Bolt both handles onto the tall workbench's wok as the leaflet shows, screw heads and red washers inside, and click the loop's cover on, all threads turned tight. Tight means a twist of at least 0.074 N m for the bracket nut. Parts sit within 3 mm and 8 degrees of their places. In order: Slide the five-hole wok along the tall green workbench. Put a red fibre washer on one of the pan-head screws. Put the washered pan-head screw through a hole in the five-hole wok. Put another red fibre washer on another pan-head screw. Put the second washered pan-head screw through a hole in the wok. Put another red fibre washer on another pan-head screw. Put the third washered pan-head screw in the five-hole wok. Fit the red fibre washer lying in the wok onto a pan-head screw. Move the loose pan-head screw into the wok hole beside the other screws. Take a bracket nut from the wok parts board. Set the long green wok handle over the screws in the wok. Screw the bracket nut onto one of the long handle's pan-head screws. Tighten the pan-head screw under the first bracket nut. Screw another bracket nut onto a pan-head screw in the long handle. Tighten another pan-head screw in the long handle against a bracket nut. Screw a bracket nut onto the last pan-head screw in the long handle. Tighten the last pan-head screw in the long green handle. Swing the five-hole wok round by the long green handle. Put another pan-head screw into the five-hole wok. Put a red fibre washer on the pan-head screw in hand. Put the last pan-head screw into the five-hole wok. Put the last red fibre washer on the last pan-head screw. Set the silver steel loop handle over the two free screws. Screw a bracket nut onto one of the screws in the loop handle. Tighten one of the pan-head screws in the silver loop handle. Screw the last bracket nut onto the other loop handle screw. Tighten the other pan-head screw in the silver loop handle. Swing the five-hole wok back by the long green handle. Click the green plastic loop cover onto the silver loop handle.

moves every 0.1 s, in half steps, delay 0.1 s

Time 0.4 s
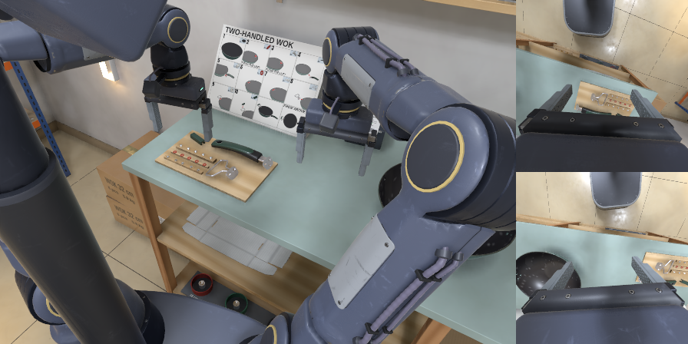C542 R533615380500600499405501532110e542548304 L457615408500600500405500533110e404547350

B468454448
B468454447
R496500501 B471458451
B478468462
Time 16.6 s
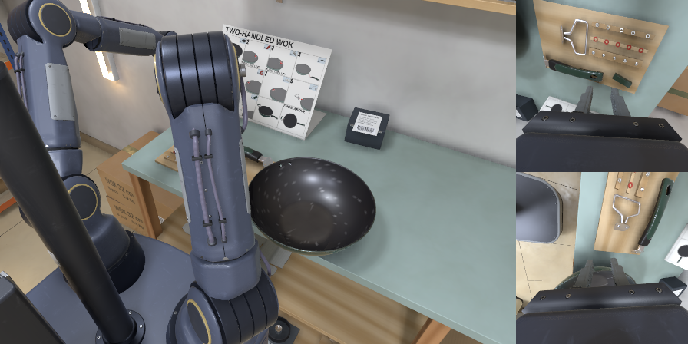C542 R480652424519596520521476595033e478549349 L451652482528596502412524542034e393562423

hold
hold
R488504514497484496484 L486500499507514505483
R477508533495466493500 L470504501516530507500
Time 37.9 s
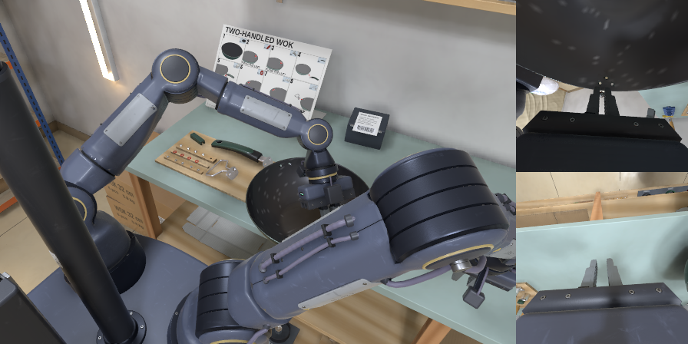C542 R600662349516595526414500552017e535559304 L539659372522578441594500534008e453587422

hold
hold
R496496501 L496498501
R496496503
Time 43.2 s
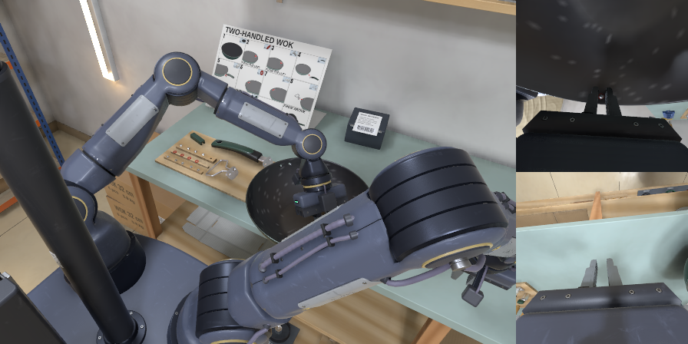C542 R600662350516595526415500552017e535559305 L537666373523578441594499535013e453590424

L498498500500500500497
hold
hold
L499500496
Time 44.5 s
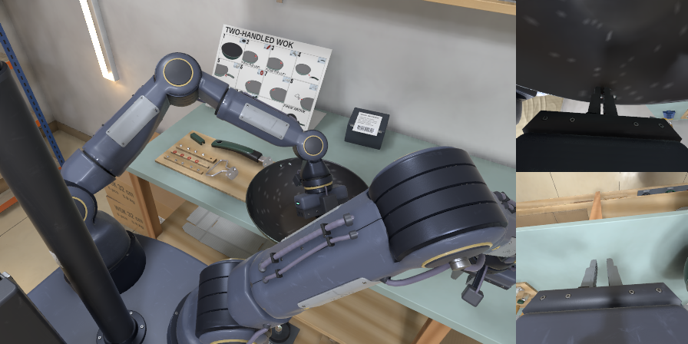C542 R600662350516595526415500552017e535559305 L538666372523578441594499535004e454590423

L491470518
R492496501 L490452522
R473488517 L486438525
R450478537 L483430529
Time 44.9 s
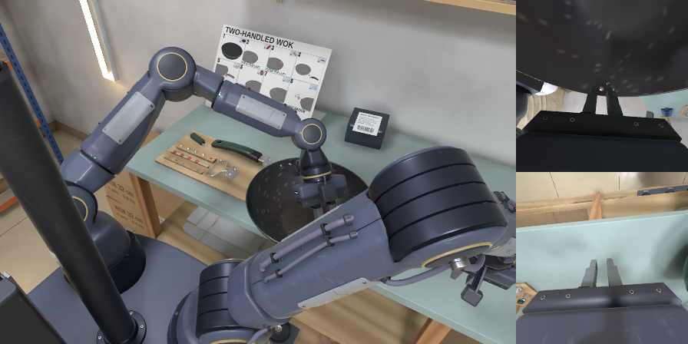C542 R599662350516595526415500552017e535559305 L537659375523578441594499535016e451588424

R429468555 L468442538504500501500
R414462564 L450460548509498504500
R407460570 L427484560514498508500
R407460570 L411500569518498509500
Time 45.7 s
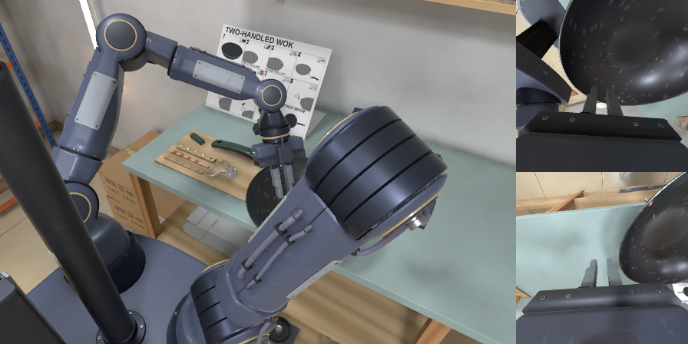C542 R566650376516595526415500552017e520550307 L510650399516589457593501537016e428572427

R403498572 L400510575520498511500
R400498575 L400510575520498511500
R404498574 L402510575522500510500
R401498573e525508548 L400510575522500510500
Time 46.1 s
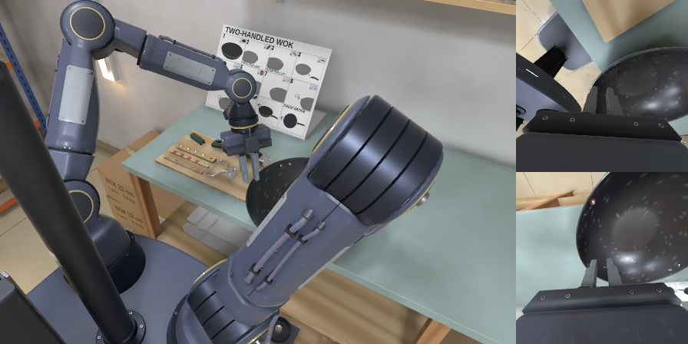C542 R546649391516595526415501552017e521550311 L489653414511595470592502539016e414565425

R403500572 L401508573520498511500
R403500572 L402508575520498511500
R405498572 L404508574520498509500
R403498572 L402508575522498508500
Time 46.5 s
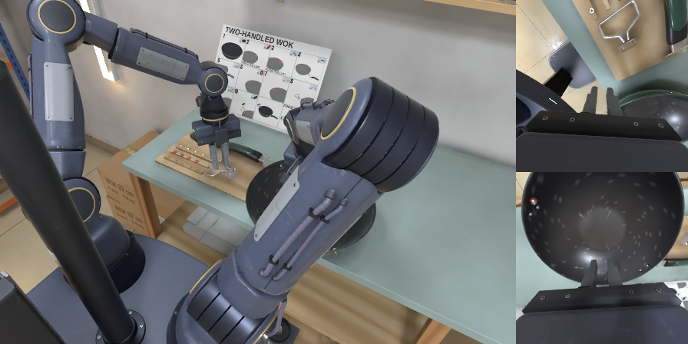C542 R526649406516595526415501552017e525552322 L469655429504599484592503540016e402560421

R405498572 L401508573522498510500
R405500572 L401508573520500511500
R403500572 L402508575520498511500
R405500572e477524587 L404506574522498508500
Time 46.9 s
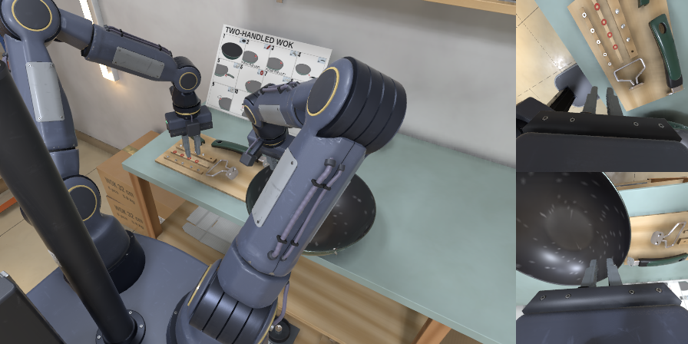C542 R507649421516595526415501552017e524555340 L449657445498600498591503541016e392556416

R403500572 L402506575522498510500
R405504572 L402506575522498510500
R409512569 L403506572522498508500
R407522570 L401506573522498508500
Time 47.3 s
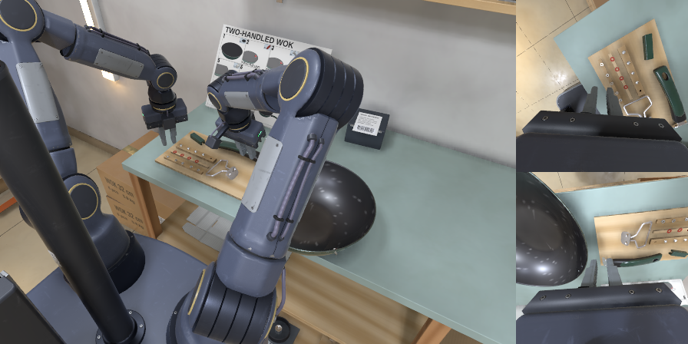C542 R487650436516595526415501552017e517560358 L429658460491599513590502543016e386555411

R407528570 L402506575522498508500
R411528569e439550578 L406506574522498508500
R411530569e436556574 L403504572522498510500
R412530567e431560567 L405504572522498510500
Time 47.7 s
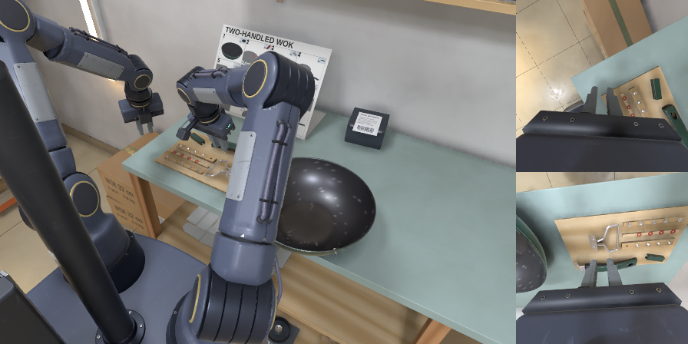C542 R468656450517595526415501552017e504568375 L409660475485595527590501545016e382555410

R414534562 L405504572522498508500
R425540556 L408504567519500507500
R452552537 L430500551515500505500
R475562519 L451500535511500506500
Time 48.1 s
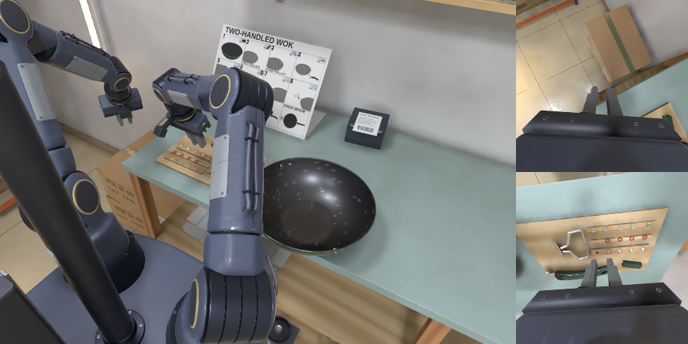C542 R451664463516595525415501552017e489581388 L389661490480590539589500545016e379557411

R493556507 L477498518
R498540500 L493498505504500501500
R502522498
hold
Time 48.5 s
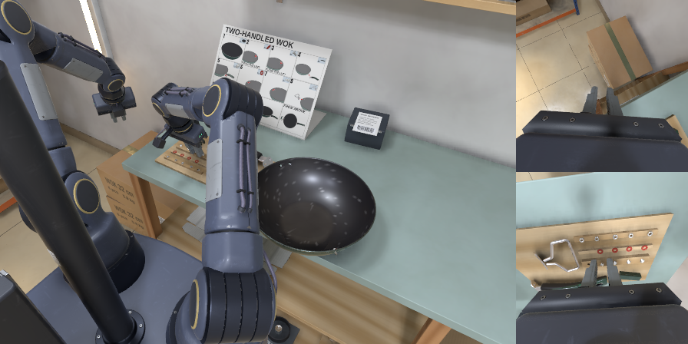C542 R449675465516595526415500552017e484588392 L385662494478588543589500545016e379558413

hold
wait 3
R503498495 L503498495
L505498495
R503498495
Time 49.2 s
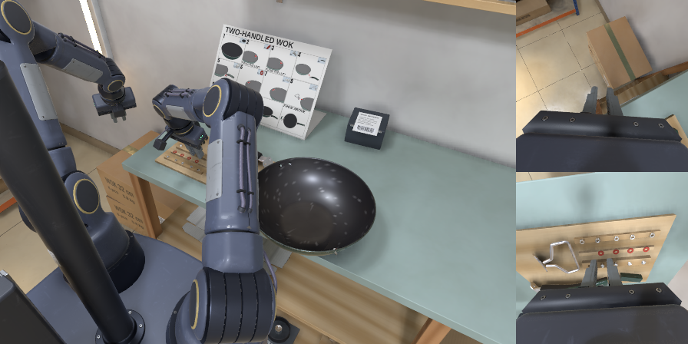C542 R450675464516595526415500552017e484588392 L385662493478588543589500545016e379558413

hold
hold
R502504500
R502510500
R500514498
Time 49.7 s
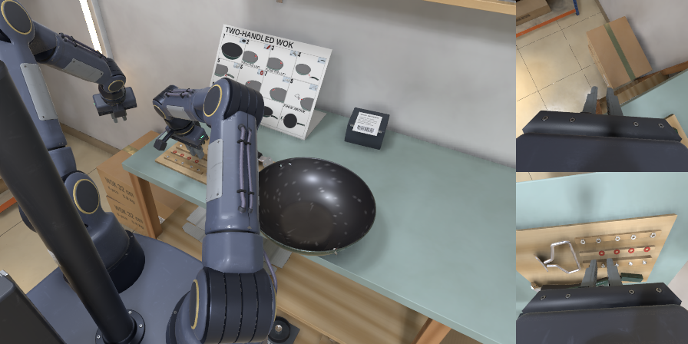C542 R450676464516595526415500552017e485588392 L385662493478588543589500545016e379558413

R497512494
R499508494502498500500
R503506495
R504504499
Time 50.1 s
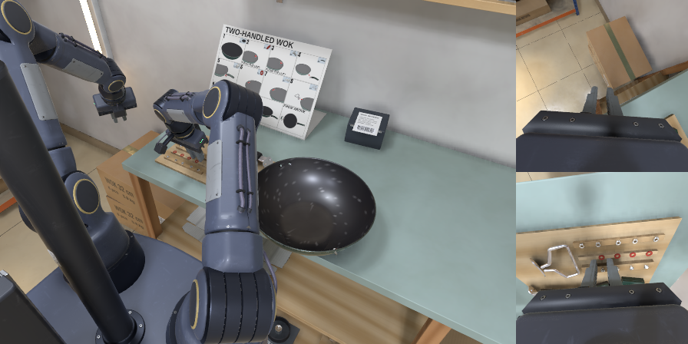C542 R450678464516595526414500552017e484589392 L385662493478588543589500545016e379558413

R500504500
R500502498
R499502496
R501500496500500500497
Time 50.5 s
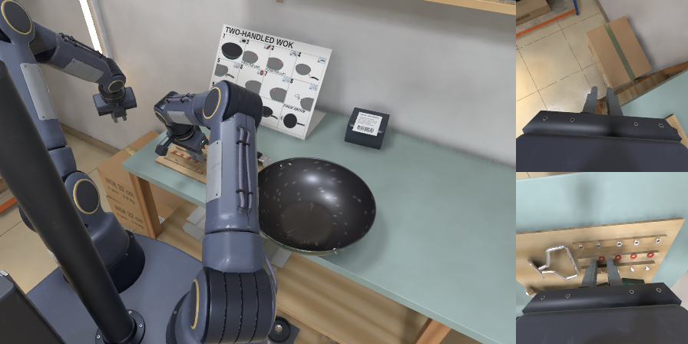C542 R450680464516595527414500551017e484590393 L385662493478588543589500545016e379558413

hold
hold
hold
R502500498500500500497
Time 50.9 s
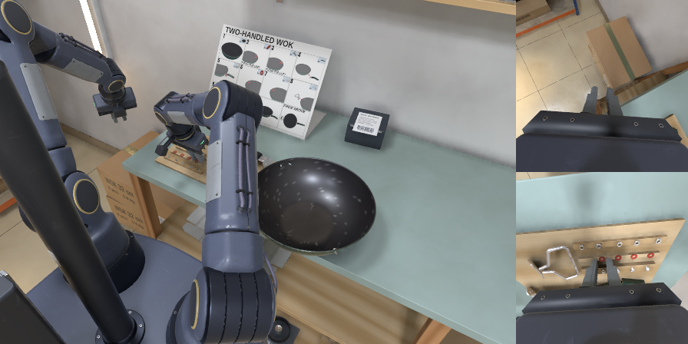C542 R450680464516595527414500551014e484590393 L385662493478588543589500545016e379558413

R502500498500500500497
R500500498500500500497
R500500498500500500497
hold
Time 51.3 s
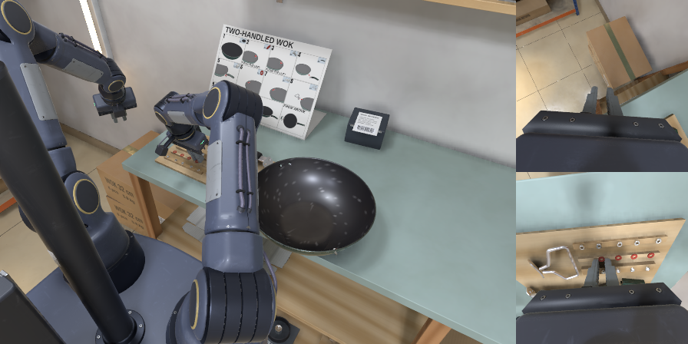C542 R450680464516595527414500551011e484590393 L385662493478588543589500545016e379558413

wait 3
R502494498
R502484498
R502470498e509492496
R499460496500502502500
R505448493501504506500
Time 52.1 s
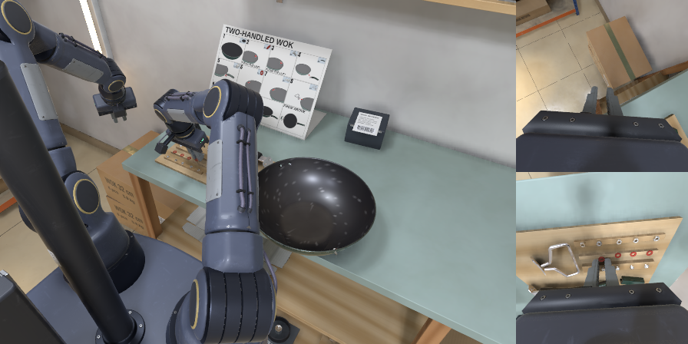C542 R450677464516595527414500551010e485589392 L385662493478588543589500545016e379558413

R512442488504510511500 L506498497
R524448477508520521500 L532496488
R535458467510530533500 L563496477
R544464462509536541500 L593496465
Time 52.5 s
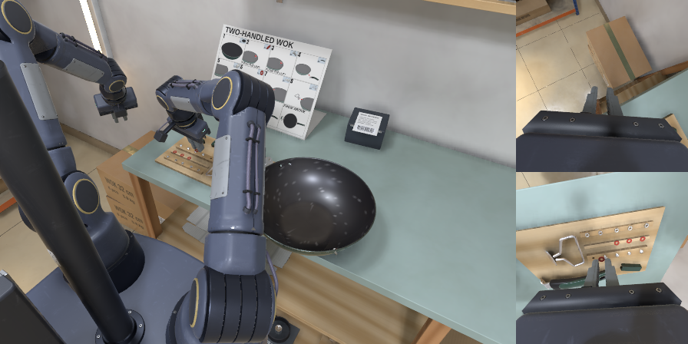C542 R452667462511595528418492557010e491581388 L387662493478588543589500545016e380557413

R546466459508538545500 L607496460500498500500
R545468457506538546500 L617498459
R545468455502538546500 L615498459
R545468455500538547500e590484437 L617498459
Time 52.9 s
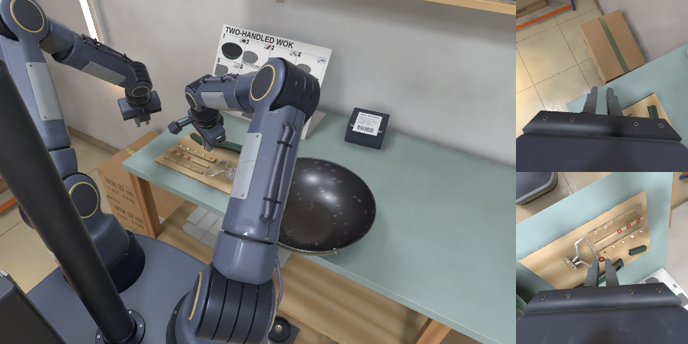C542 R461660455490594534442467575010e509572377 L408661486478588543589500546016e386557414

R547466457499538549500 L615498459
R547468459496536547500 L615498459
R546466459494534548500 L613498459
R545466457490534548500 L609502460
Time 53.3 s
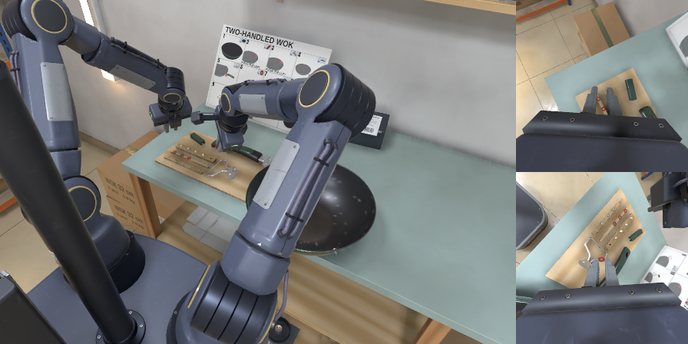C542 R471653446469587538478454586010e526569363 L431661478478588543589500546016e397558418

R547466455489532551500 L597510464
R545466457489530551500 L567532476
R545466457486528549500 L534552488
R543466458485526550500 L511554496e528530530
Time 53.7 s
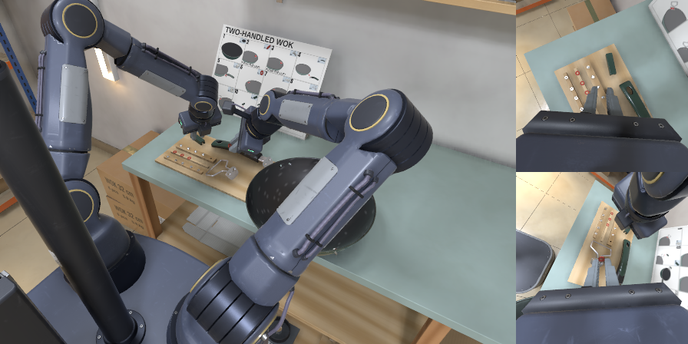C542 R480646438450575542515459590010e542571348 L451664472478587543589500546016e410562422

R545464457481526552500e562544428 L502544498
R546464459481524550500e555546431 L498524498
R544466460480520548500
R535472467483516540500
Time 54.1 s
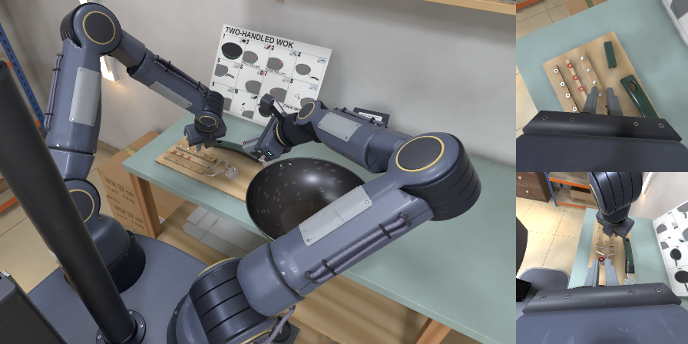C542 R490639430434560545543481588010e554579333 L453673471478588543589500546016e414566426

R524480477487510529500
R510488488495504515500
hold
R498500498500500500500
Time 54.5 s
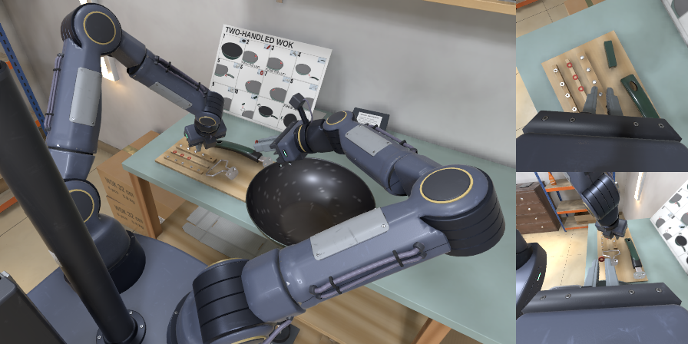C542 R496635425426549545552500585010e558583325 L453673471478588543589500546016e414566427

hold
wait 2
R496500499 L498500498
L496500499
R496500501
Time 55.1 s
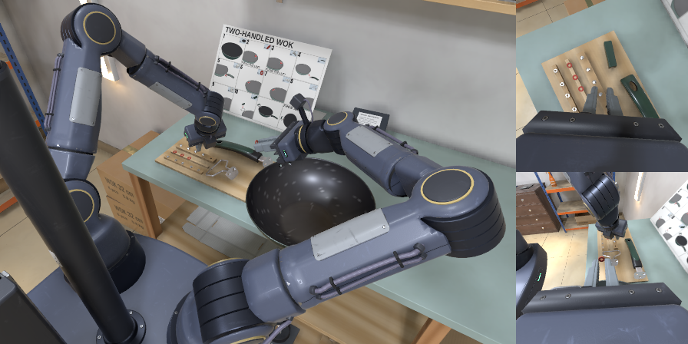C542 R496635425426549545552500585010e558583325 L453673471478588543589500546016e414566427

hold
hold
hold
L500506500
L500514500
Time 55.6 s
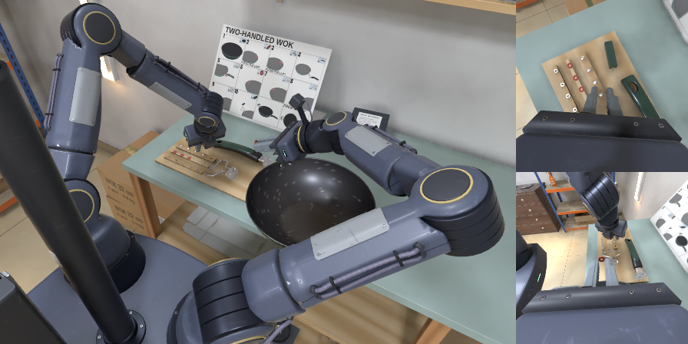C542 R495635425426549545552500585010e558583326 L452673471478588543589500546016e413566427

L498518498
L495516497
L497512496
L500508498
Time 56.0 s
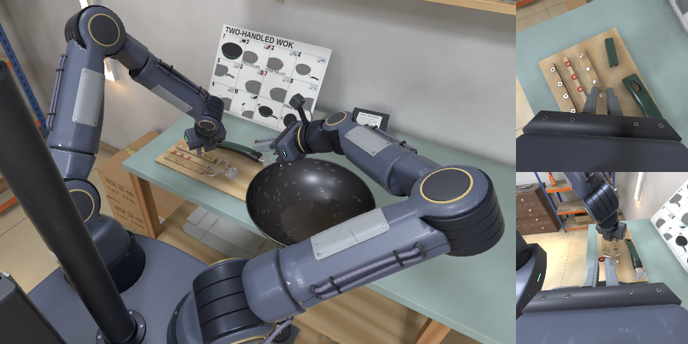C542 R495635425426549545552500585010e558583326 L452677471478588543589500546016e415568428

L502504500
L500502500
L498502498
L498502498500500500496
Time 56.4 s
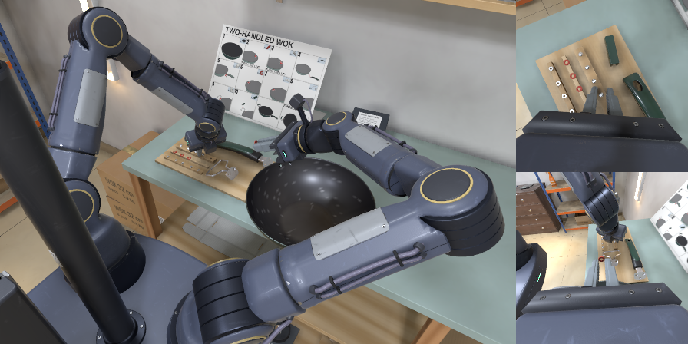C542 R495635425426549545552500585010e558583326 L453678471478588543589500546016e416568428

hold
hold
hold
L498500498500500500497
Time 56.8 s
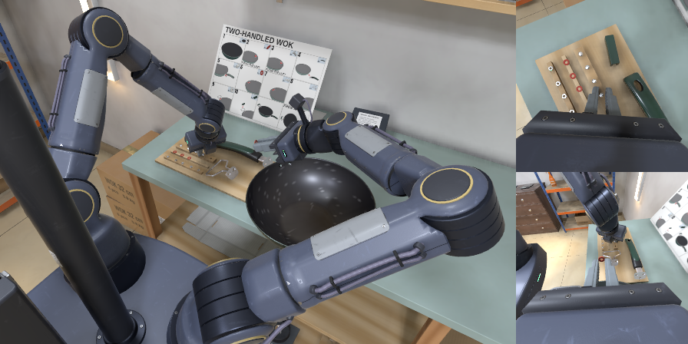C542 R495635425426549545552500585010e558583326 L452678471478588543589500546012e416569428

hold
L498500498500500500497
hold
hold
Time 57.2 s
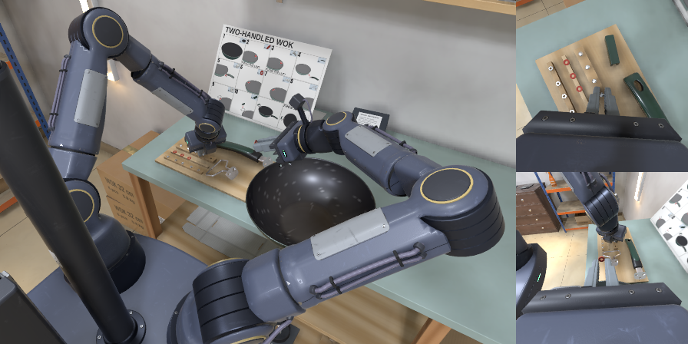C542 R495635425426549545552500585010e558583326 L452678471478588543589500546008e416569428

hold
L500492498
L500482498
L500470500
L498460498
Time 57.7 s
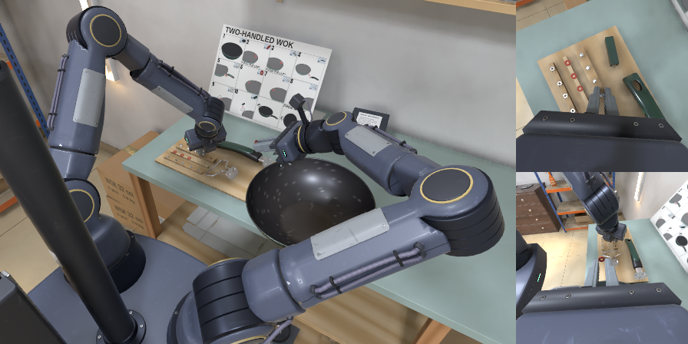C542 R495635425426549545552500585010e558583326 L452676471478588543589500546008e415568428

L501448494497498494500
L508444486492498487500
L516452477481494475500
L524464465473492462500
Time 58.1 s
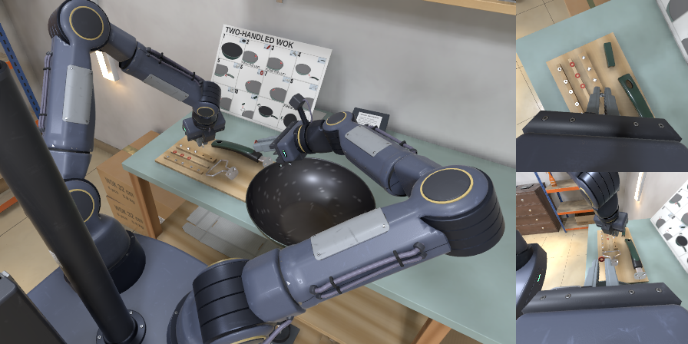C542 R495635425426549545552500585010e558583326 L454666470483590539588497547008e410563424

L531470458466488455500
L535472455463488454500
L536470453461488452500
L534470453459488454500
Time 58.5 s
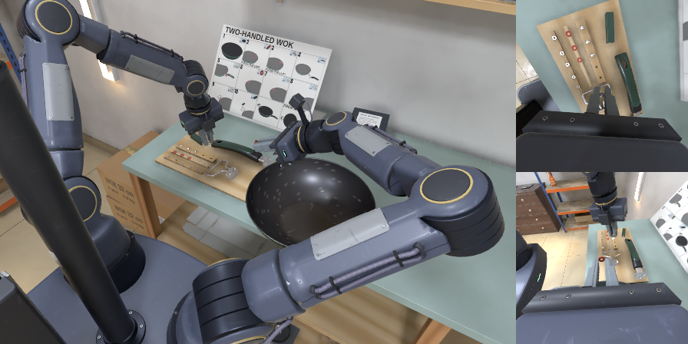C542 R495635425426549545552500585010e558583326 L460660461510598517581482556008e397560421

L532468454457488455500
L532468454458488457500
L532468454458488457500
L532466454456490459500
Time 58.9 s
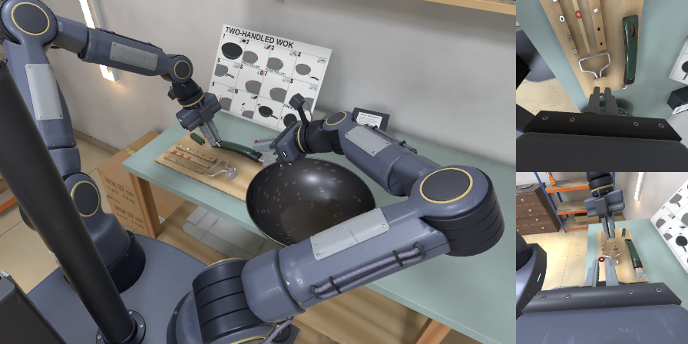C542 R495635425426549545552500585010e558583326 L467654452539592491569477569008e386562422

L532462454452490460500
L532462454452492460500
L530462454452492460500
L528462454452494462500e456564540
